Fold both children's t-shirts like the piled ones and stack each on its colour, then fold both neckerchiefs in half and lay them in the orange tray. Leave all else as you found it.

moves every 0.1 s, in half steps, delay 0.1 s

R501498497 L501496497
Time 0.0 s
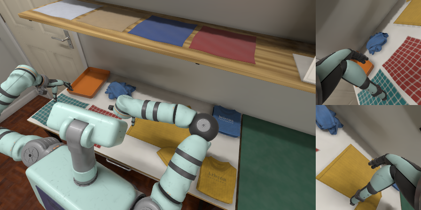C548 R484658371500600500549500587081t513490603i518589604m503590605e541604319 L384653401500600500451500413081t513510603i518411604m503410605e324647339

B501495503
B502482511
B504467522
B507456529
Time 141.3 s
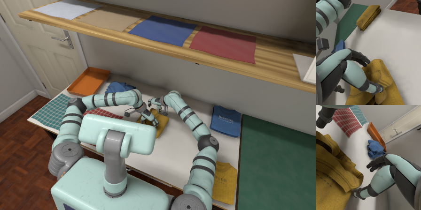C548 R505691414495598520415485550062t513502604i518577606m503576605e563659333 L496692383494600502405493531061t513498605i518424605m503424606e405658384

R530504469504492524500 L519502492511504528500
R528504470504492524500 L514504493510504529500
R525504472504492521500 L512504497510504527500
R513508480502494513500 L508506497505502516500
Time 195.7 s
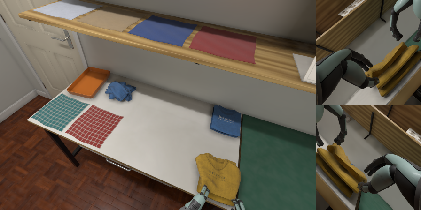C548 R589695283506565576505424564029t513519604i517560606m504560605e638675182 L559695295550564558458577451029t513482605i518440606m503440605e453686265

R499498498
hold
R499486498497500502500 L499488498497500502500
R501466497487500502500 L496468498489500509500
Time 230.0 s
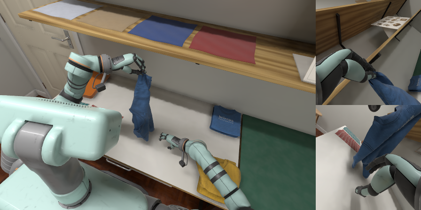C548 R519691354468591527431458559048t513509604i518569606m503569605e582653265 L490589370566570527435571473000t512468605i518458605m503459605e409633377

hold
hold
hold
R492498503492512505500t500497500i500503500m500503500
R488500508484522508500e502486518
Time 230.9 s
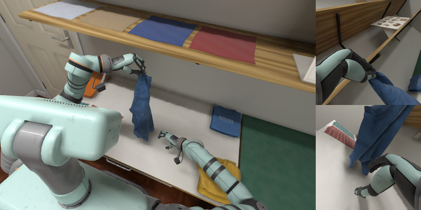C548 R516692356466592521446463575054t513506604i518573606m503573605e583651269 L490589369566570527435571473000t512468605i518458605m503459605e409633376

R487500509480526510500
R487500509480524510500
R487500509480526510500
R487500509483526511500
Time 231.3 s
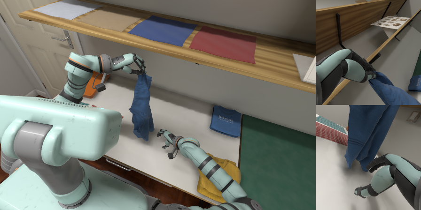C548 R513693358461591513467473590054t513506604i518573606m503573605e579657272 L490589369566570527435571473000t512468605i518458605m503459605e409632376

R487500509483524511500
R488500508482524512500
R490504507485524514500
R491508504491522520500
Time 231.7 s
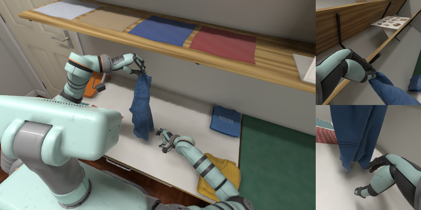C548 R511693361454589508487484598054t513506604i518573606m503573605e575662273 L490589370566570527435571473000t512468605i518458605m503459605e409632376

R492510503495520522500
R491512504495520522500
R491512504494522523500
R492510503494522523500
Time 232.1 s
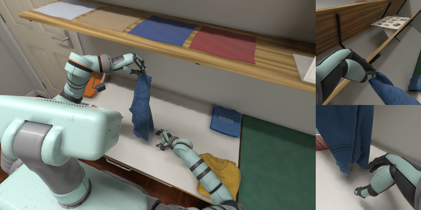C548 R509696362443581512503488599054t513506604i518573606m503573605e572667270 L490589369566570527435571473000t512468605i518458605m503459605e409632376

R489510502495520522500
R491510504495520522500
R492512503494522523500
R489512502494520520500
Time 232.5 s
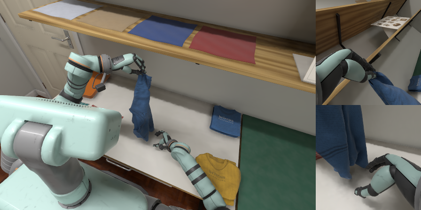C548 R506698363432571518520495598054t513506604i518573606m503573605e566674267 L490589370566570527435571473000t512468605i518458605m503459605e409633376

R485510503498512511500
R484506505
R484504505
R484504505
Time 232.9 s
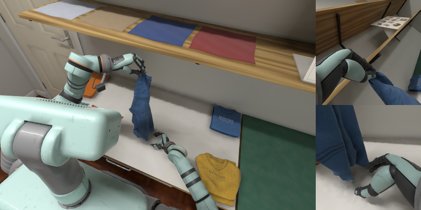C548 R504701364427564523530500595054t513506604i518573606m503573605e560680265 L490589369566570527435571473000t512468605i518458605m503459605e409633376

R483506504
R482506505
R483504504
R483504504
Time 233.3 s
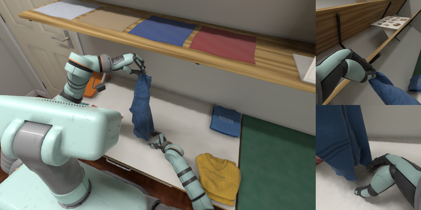C548 R500703366427565523530500595054t513506604i518573606m503573605e557682266 L490589370566570527435571473000t512468605i518458605m503459605e409633376

R484506505
R484504505
R483504504
R483504504
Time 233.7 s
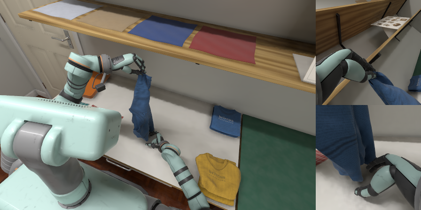C548 R497704367427564523530500595054t513506604i518573606m503573605e554683268 L490589370566570527435571473000t512468605i518458605m503459605e409633376

R489502502
hold
hold
R499496498t500503500i500498500m500497500
R497496499t500506500i500496500m500495500
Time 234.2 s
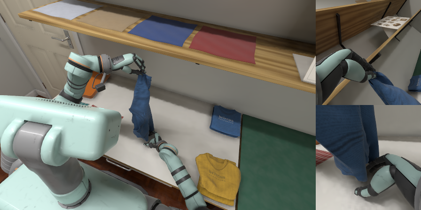C548 R494705368427565523530500595054t513506604i518573606m503573605e552684269 L490589370566570527435571473000t512468605i518458605m503459605e409633376

R496496501m500495500
R494498502t500505500i500496500m500495500
Rt500504500i500496500m500495500
R496496501t500504500i500495500m500495500
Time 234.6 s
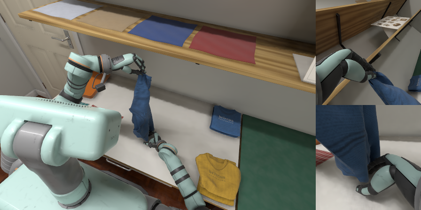C548 R494706369427565523530500595043t513512604i518568606m503567605e551685269 L490589370566570527435571473000t512468605i518458605m503459605e409633376

R496496501t500504500i500495500m500495500
R494496499t500504500i500494500m500495500
Rt500504500i500494500m500495500
R499498498t500504500i500494500m500495500
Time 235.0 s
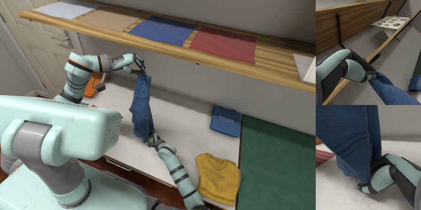C548 R493705369427565523530500595030t513518604i518561606m504560605e550685270 L490589370566570527435571473000t512468605i518458605m503459605e409633376

Rt500504500i500494500m500495500
Rt500504500i500494500m500495500
Rt500504500i500494500m500495500
Rt500504500i500494500m500495500
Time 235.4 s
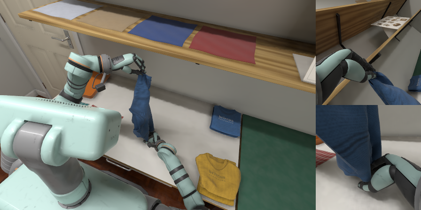C548 R493705369427565523530500595019t513522605i518553606m504553605e550685270 L490589370566570527435571473000t512468605i518458605m503459605e409633376

Rt500504500i500494500m500495500
Rt500504500i500493500m500495500
Rt500505500i500493500m500495500
Rt500505500i500493499m500495500
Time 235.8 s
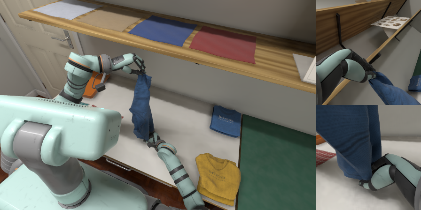C548 R493705369427565523530500595009t513526605i518547606m504548606e550685270 L490589370566570527435571473000t512468605i518458605m503459605e409633376

Rt499505500i500493498m500494500
Rt499505500i500494498m500494500
Rt500506500m500494500
Rt500507499
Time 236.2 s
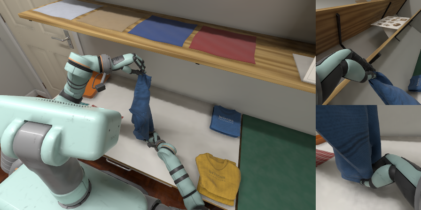C548 R493705369427565523530500595000t512530605i518541605m503541606e550685270 L490589370566570527435571473000t512468605i518458605m503459605e409633376

Rt501510497i499495498m500496498
Rt503526489i498484492m501490494
Rt505538478i496475486m502486491
Rt506541474i496473483m502485490
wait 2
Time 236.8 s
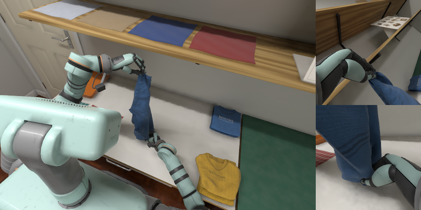C548 R493705369427565523530500595000t512533605i518539605m503539606e550685270 L490589370566570527435571473000t512468605i518458605m503459605e409633376

Rm502485490
hold
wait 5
R517484489501500497500 L492496498
R536472479503498493500 L483496499e492506498
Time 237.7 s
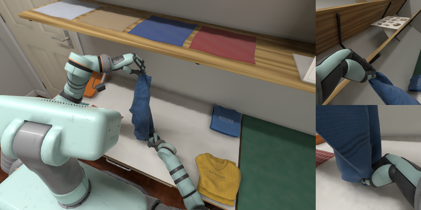C548 R493705369427565523530500595000t512533605i518539605m503539606e550685270 L490589370566570527435571473000t512468605i518458605m503459605e409633376

R541470475503498491500 L481498500e489508498
R541470475502498492500 L481498500e487506499
R541470478502498492500 L479496501e486504500
R541468478503498491500 L479496501e484504498
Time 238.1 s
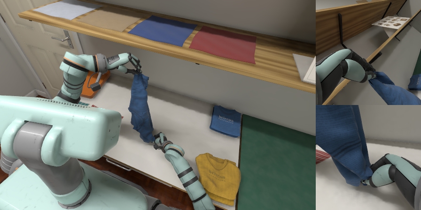C548 R503699364432569524529496596000t512533605i518539605m503539606e558681266 L486589370566570527435571473000t512468605i518458605m503459605e406634376

R540462474505496490500 L478498500e483504497
R541456471506496487500 L477498498e482504498
R541452471507496486500 L475496498e480504499
R539450472507494486500 L475496498e479502497
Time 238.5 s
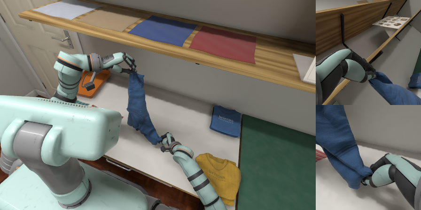C548 R514689357439575526525488596000t512533605i518539605m503539606e570672259 L480589371566570527435571473000t512468605i518458605m503459605e400634376

R539452472507494486500 L476498499e481504496
R541452471507496486500 L476498499e481504496
R539452472506496487500 L475496498e482504498
R537452473506496487500 L473496499e481504496
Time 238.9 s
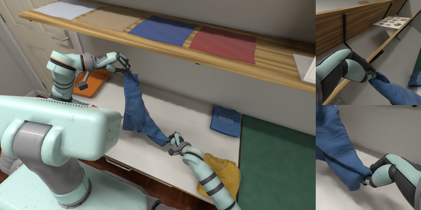C548 R522681352445579527521481596000t512533605i518539605m503539606e576664255 L476589371566570527435571473000t512468605i518458605m503459605e397635375

R530444473509494485500 L471498500e477504494
R522434476510494486500 L470496498e477504494
R518430476510494486500 L467498497e477508494
R516430477510494486500 L468498499e477506494
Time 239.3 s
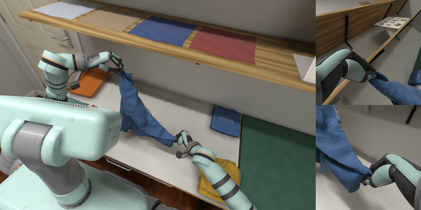C548 R529668347453583531515473595000t512533604i518539605m503539606e584651249 L470589371566570527435571473000t512468605i518458605m503459605e392636374

R517430479510494486500 L468496499e477504494
R519430478512492485500 L468496499e478504493
R520432475512492485500 L468498499e477506491
R516432477511494488500 L469498496e477506491
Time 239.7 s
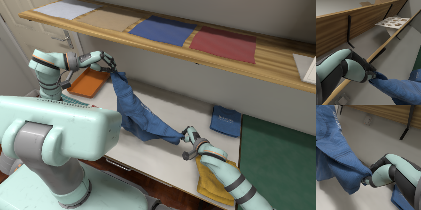C548 R534653342461585536506464593000t512533604i518539604m503539606e588636243 L463589371566570527435571473000t512468605i518458605m503459605e386637373

R508432483514494488500 L472496497e483506492
R500432486514492488500 L473498499e483506492
R497432488515492490500 L474498500e483504492
R498432489517492489500 L476498499e486504493
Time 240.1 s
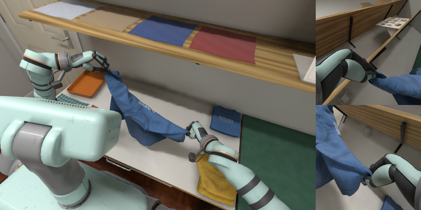C548 R536638339467584542498455589000t512534604i518539604m503540606e589620237 L457589371566570527435571473000t512468605i518458605m503459605e381638371

R498430489517492489500 L476496499e486504493
R498430487515492490500t507539475 L475496498e485504491
R498432487516492492500 L475498498e485506491
R497434488518492491500 L476498499e487506492
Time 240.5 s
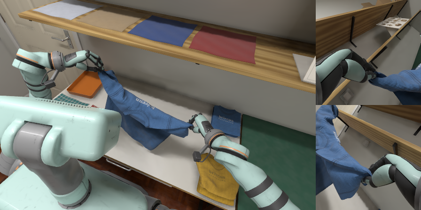C548 R535623337470581550488445583000t512534604i518539604m503540606e587612233 L451589371566570527435571473000t512468605i518458605m503459605e377639369

R495436492516492492500 L479498501e491506494
R492438495513494494500 L484500501
R490440499511496495500 L484500501
R489440498511494495500 L484500501
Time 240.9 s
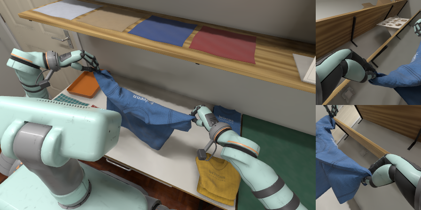C548 R534607336472577558480436575000t512534604i518538604m503540606e587610233 L447589372566570527435571473000t512468605i518458605m503459605e374641367

R489440498513494494500 L484500501
R489440498513496494500 L486500500
R491440497511496495500 L486500500
R491444497511494495500 L486500500
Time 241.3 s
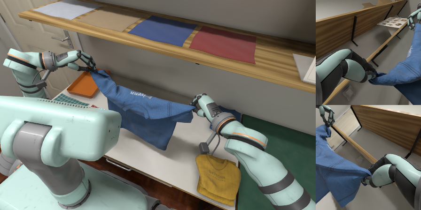C548 R532596336473573563475432569000t512534604i518538604m503540606e586605234 L444590372566570527435571473000t512468605i518458605m503459605e373642366

R493466497508496497500 L490498499
R498488497
hold
hold
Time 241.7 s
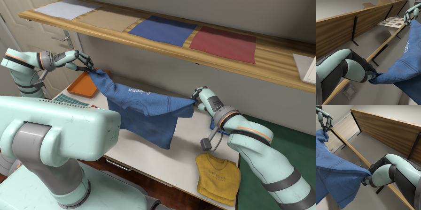C548 R531590336473571565473429565000t512534604i518538604m503540606e586602234 L443590373566570527435571473000t512468605i518458605m503459605e372643365

hold
hold
R498498497 L499498498
L501498497
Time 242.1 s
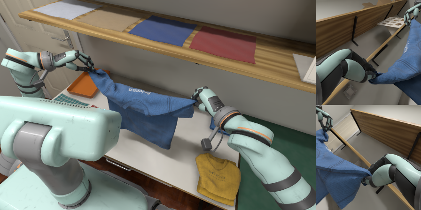C548 R531590336473571565473429565000t512534604i518538604m503540606e586602234 L443590373566570527435571473000t512468605i518458605m503459605e372643365

R498498497
hold
hold
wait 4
Le459484481
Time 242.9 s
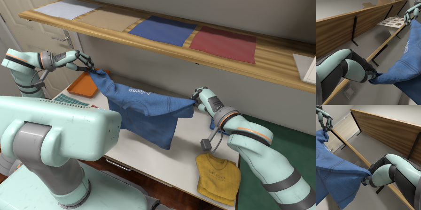C548 R531590336473571565473429565000t512534604i518538604m503540606e586602234 L443590373566570527435571473000t512468605i518458605m503459605e372643365

Le419466460
Le411454448
Le415448443
L498498497500500500500e423442440
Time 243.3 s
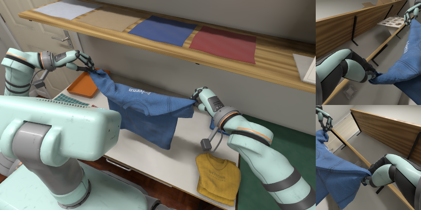C548 R531590336473571565473429565000t512534604i518538604m503540606e586602234 L443590373565571527435571473000t512468605i518458605m503459605e358636358

L499498498e433436438
Le446434440
Le458436444
Le470444450
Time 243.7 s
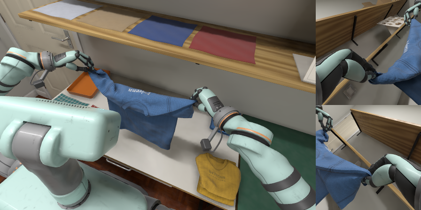C548 R531590336473571565473429565000t512534604i518538604m503540606e586602234 L443590373565571527435571473000t512468605i518458605m503459605e341618341

hold
hold
hold
hold
